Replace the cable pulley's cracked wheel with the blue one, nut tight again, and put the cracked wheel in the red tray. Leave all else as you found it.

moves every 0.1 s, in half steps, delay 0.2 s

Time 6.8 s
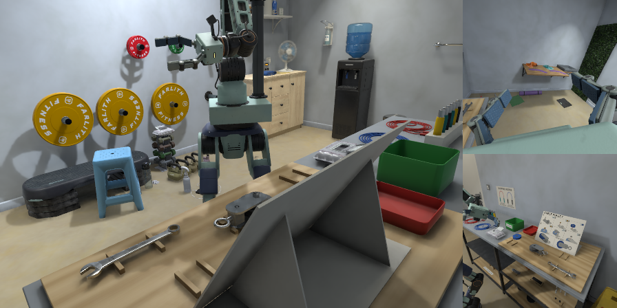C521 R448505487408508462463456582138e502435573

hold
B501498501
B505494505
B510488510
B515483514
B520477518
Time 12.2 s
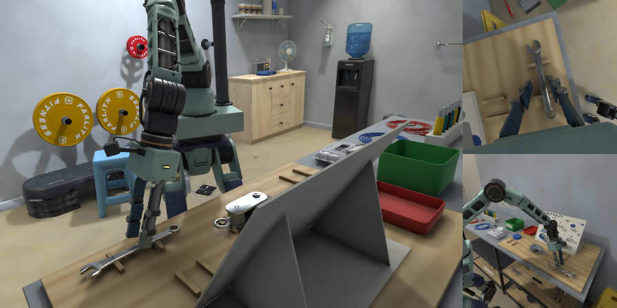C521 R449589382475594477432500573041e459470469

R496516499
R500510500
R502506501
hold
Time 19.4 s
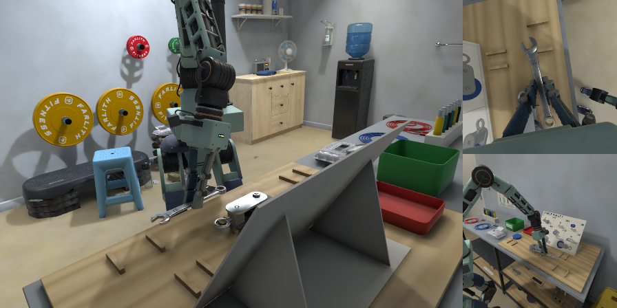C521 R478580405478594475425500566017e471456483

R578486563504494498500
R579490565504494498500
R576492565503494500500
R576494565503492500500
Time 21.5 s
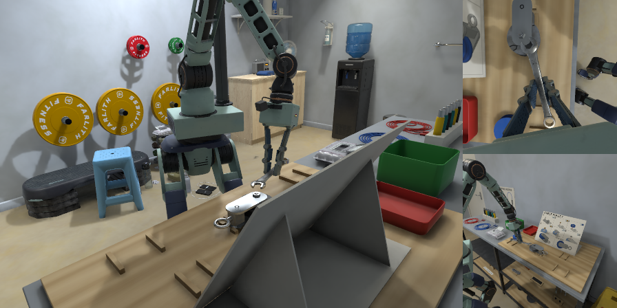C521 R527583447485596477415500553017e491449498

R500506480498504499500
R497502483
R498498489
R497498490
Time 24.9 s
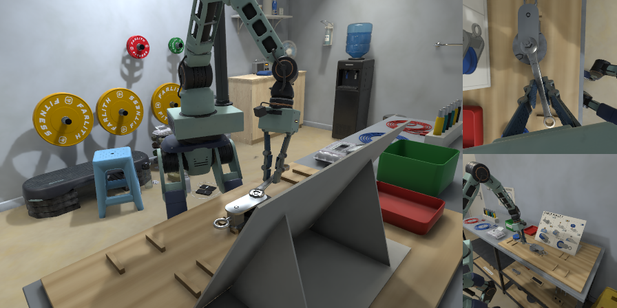C521 R525585439486596477415500553017e491452493

R474498508500468503500
R469498509500464503500
R465498507500462503500
R465498504500462503500
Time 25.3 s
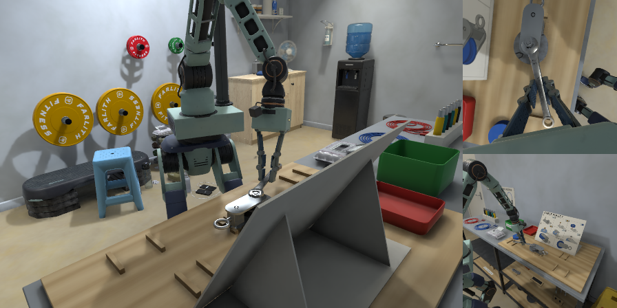C521 R521585441490596474408501538017e487449496

R466498503500462503500
R467500501499464502500
R470500501499468502500
R473498503498472503500
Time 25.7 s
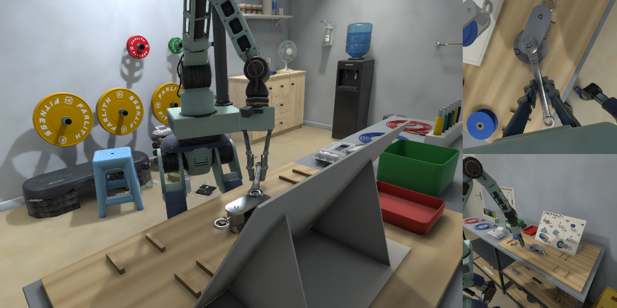C521 R514585443498596473401501511017e480446498

R479498512499482502500
R484498523
R488496526500498503500
R490494525
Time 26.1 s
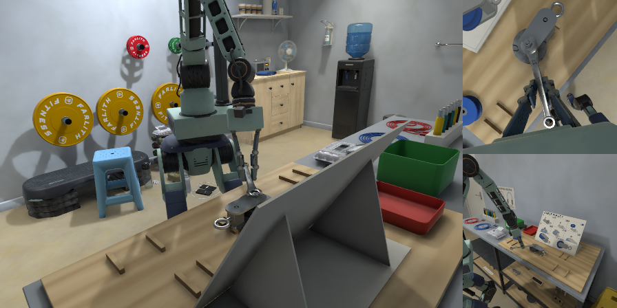C521 R508585444503596472400501491017e474444500

R492482519
R495472514
R497474508
R500480503
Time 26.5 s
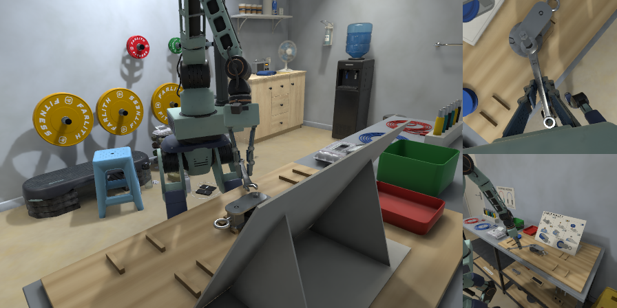C521 R506583449502596472401499490017e473442505

R500490500
R500496500
hold
hold
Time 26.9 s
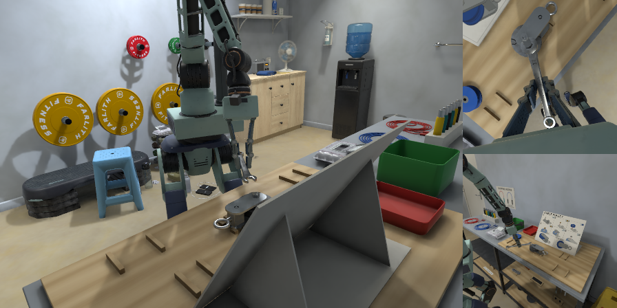C521 R506578450502596472401499490017e471440509

R490498490501504498500
R478496476501510498500
R461494455501518498500
R446492439503524500500
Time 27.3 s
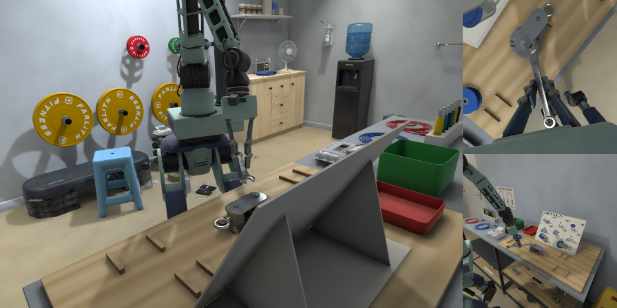C521 R504578448502596473400500492017e471440509

R434490428503528500500
R427492420500532500500
R427496420499532502500
R425500419499534502500
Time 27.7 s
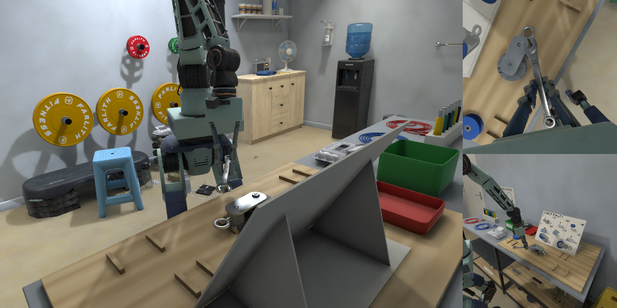C521 R492577434498597475401501511017e466443503

R428504419499534502500
R426506417499532502500
R428510419499532502500
R427512420497534500500
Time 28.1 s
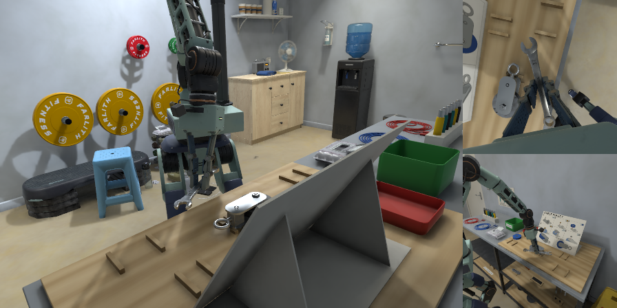C521 R476577415491597477407500536017e461448493

R428516419496532502500
R431520421496530502500
R433526425496530502500
R437532430495528504500
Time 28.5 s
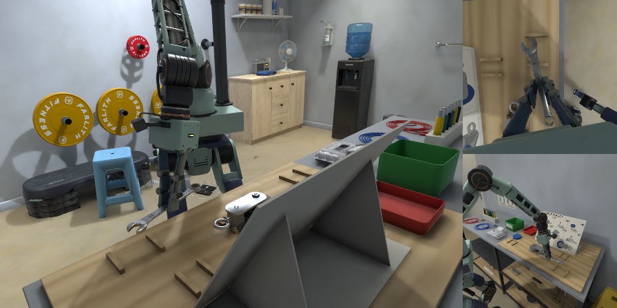C521 R461581397485597480419499558017e457457481

R453538446495522504500
R470540463496514502500
R486536482497506500500
R497530493497502500500
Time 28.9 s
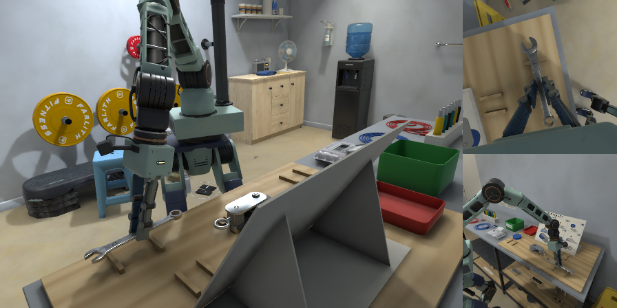C521 R448589383480596482431499573017e455470469

R501518498
R502508501500500500523
hold
hold
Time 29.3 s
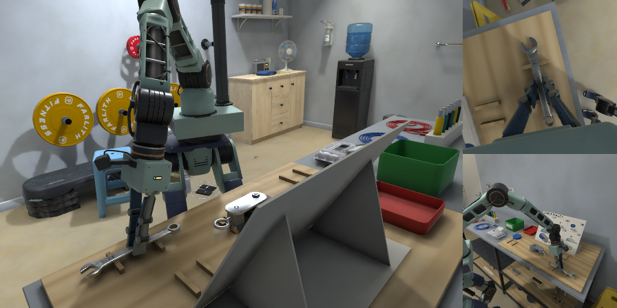C521 R447594382479596481433500574017e455475466

hold
hold
hold
R500492500
R500480500
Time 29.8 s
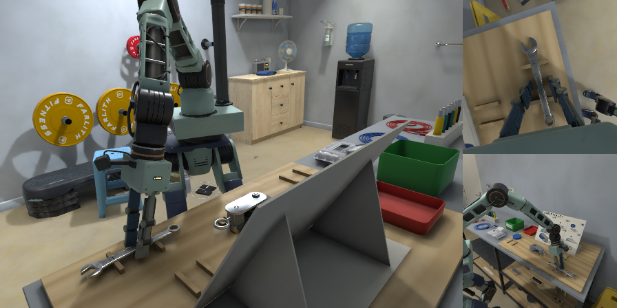C521 R447594382480596481433500574040e455475466

R502464501498504499500
R506454502497510498500
R515454506491528491500
R525462510486546482500
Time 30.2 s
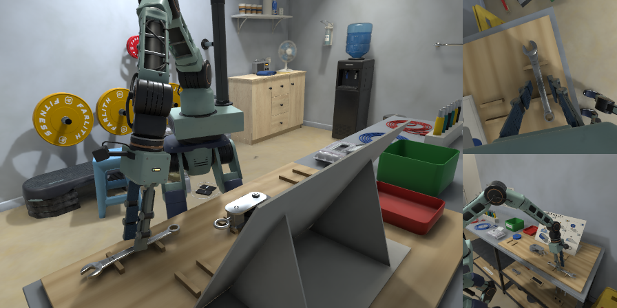C521 R448588382480596481435501576040e455473468

R533474516482566474500
R538482520478582469500
R542488520477588464500
R544488522478588462497
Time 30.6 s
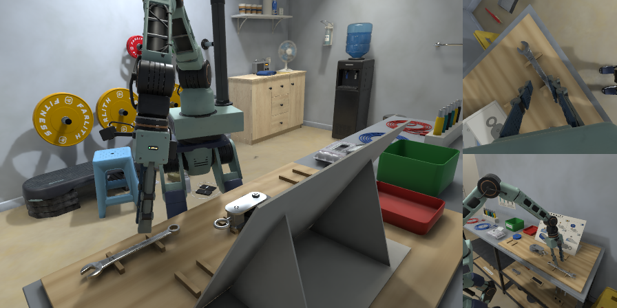C521 R453581385486596476472519594040e458465473

R544488522482588460500
R544488522486588458500
R541490522490588459500
R544492522493590458500
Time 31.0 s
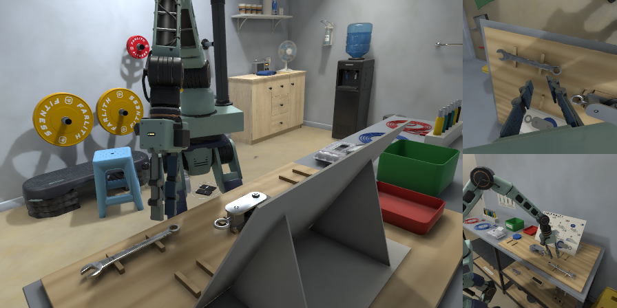C521 R463578390495595468543531585037e463458480

R544494522496588460500
R544496522501590461500
R544496522502590462500
R544498522502592462500
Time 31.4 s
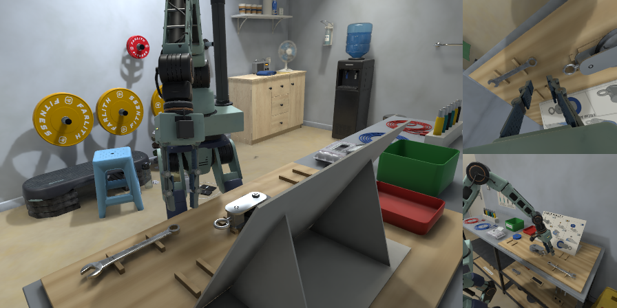C521 R472577395501594465593512534037e470453485

R542498523504592464500
R544498524504592464497
R544498522504590464500
R544498522505592462500
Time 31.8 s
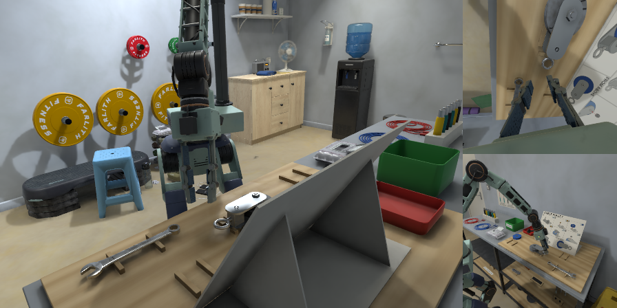C521 R482576400503594466592484465037e479452489

R544498522509592464500
R544502524512590467500
R542504523515592472500
R541506522520594475500
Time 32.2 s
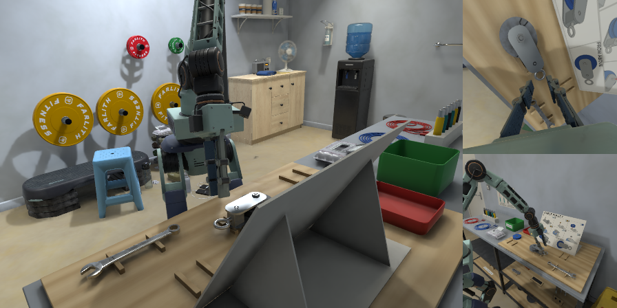C521 R491575405506594467540468414034e489451493

R542506523522594479500
R542508523523594482500
R542508523523594485500
R541508522524594490500
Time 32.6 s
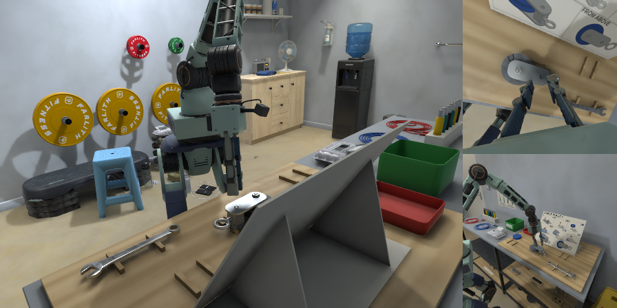C521 R500576410504598479468481407034e503455496

R538508522522590494500
R535508520518580498500
R524504515514558501500
R516504509509536501500
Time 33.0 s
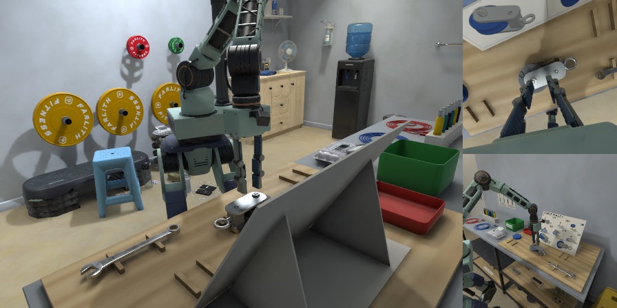C521 R509578416501600494415498448034e515464495

R508502503503518500500
hold
hold
R498500499500500500500
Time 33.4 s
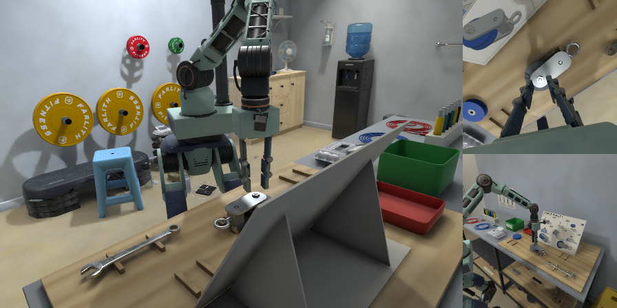C521 R512579417500600500405500470034e520468495

R500502500
R500506500
R498512499
R498520499
R500522497
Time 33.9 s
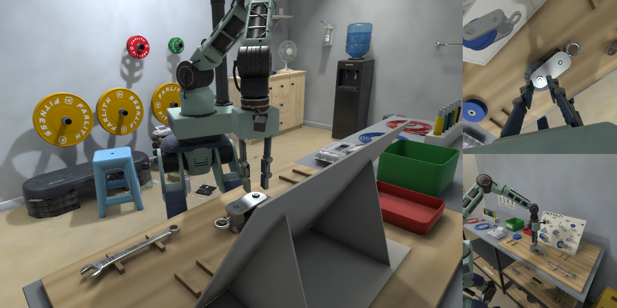C521 R512579417500600500405500470034e520468495

R501516498
R502510501
hold
R500502500
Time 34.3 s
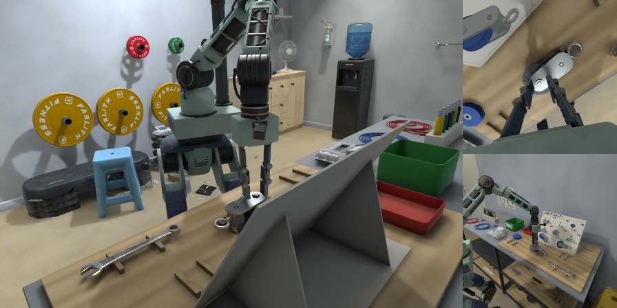C521 R512583417500600500405500470034e521470493

hold
R500500500500498500466
hold
hold
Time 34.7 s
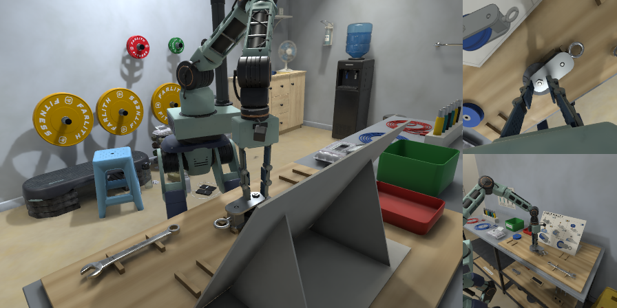C521 R512584417500600500405500469034e521471493

hold
hold
hold
hold
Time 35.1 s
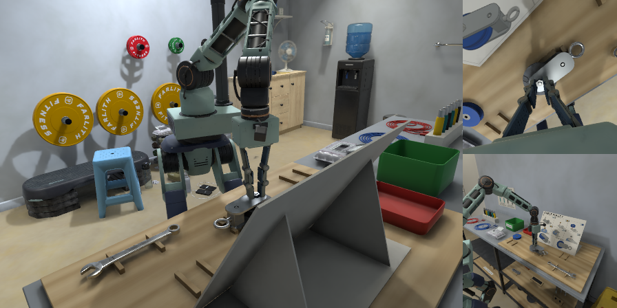C521 R512584417500600500405500469016e521470493

hold
R498500499500456500500e492496497
R498500499500408500500
R498500499500394500500
R498500499500394500500
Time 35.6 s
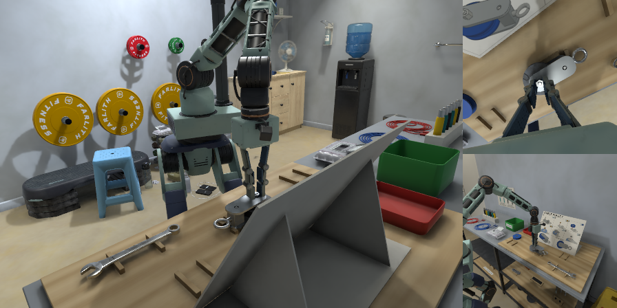C521 R512584417500600500415500447016e520470493

R498500499500392500500
R498500499500392500500
R498498499500392500500
R500498497500392500500
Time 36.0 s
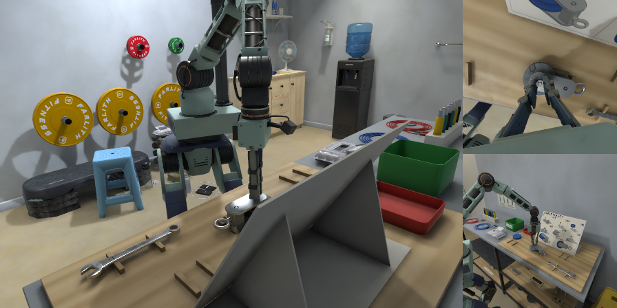C521 R512584417500600500481500402016e513466491

R500498497500394500500
R500498497500392500500
R500498497500392500500
R500498497500392500500
